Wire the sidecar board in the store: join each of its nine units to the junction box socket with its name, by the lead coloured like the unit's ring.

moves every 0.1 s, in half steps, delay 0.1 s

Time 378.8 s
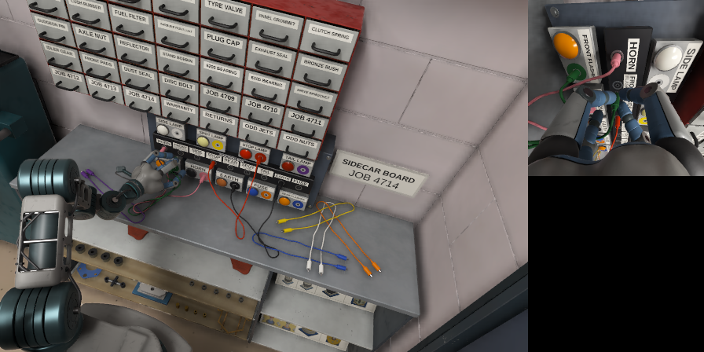C545 R451701459549508587564430470006t500487656i521500657m500513657r451500665e407641371

R503500514
hold
hold
hold
R501498506502500500500
R503498512
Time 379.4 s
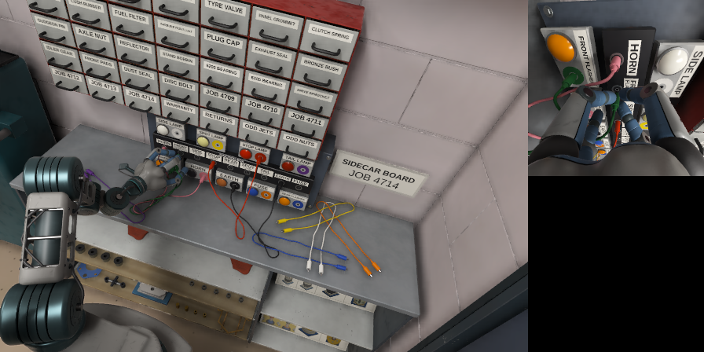C545 R451701462549508587565430470006t500487656i521500657m500513657r451500665e408641373

R503500514
R503500512
R503498512
R505498511
hold
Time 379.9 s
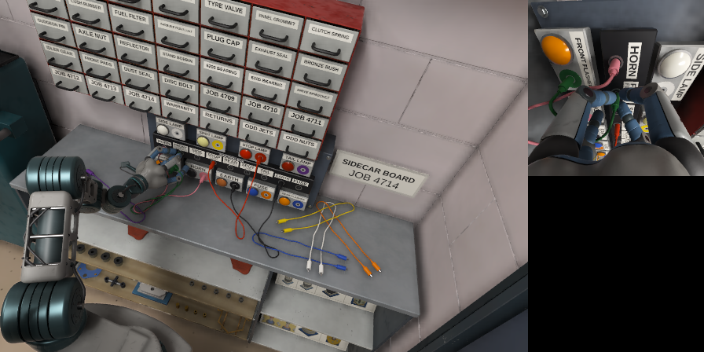C545 R452701464549508587564430470006t500487656i521500657m500513657r451500665e409642375

R502498508
hold
hold
Ri487500496r510500498
Ri484500493r520500497
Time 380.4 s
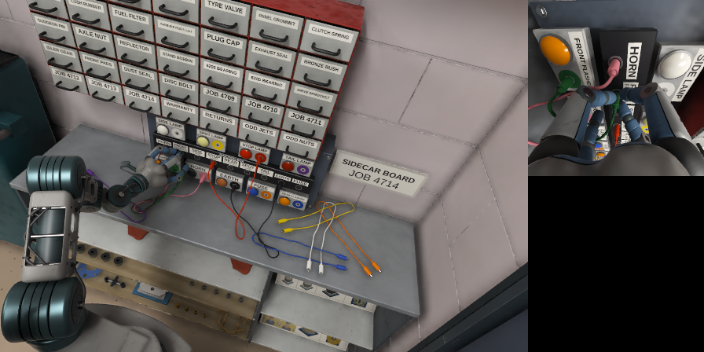C545 R452701464549508587564430470006t500487656i519500657m500513657r453500665e409642375

Ri484500493r520500496
Ri484500491r520500495
Ri483500490m500470480r519500494
Ri484500490r519500493
Rm500470479r518500492
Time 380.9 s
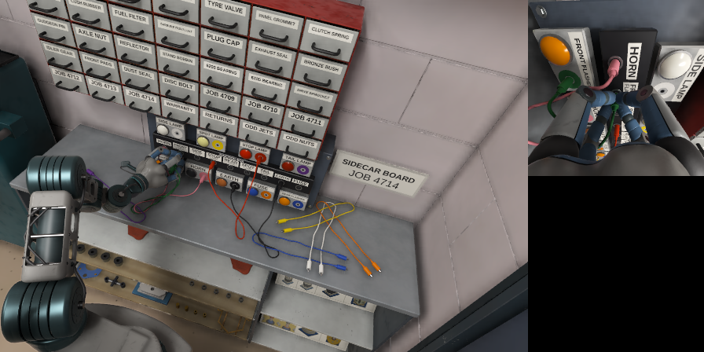C545 R452701464549508587564430470006t500488655i511500654m500513657r480500659e409642375

Rr518500491
hold
Rm500479487
hold
hold
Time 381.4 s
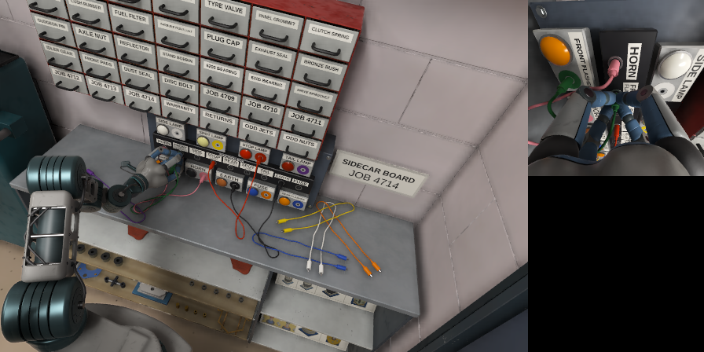C545 R452701464549508587564430470007t500488655i511500654m500514657r484500658e409642375

R505500511m500477487
R506500517
R507498521
R510498522
hold
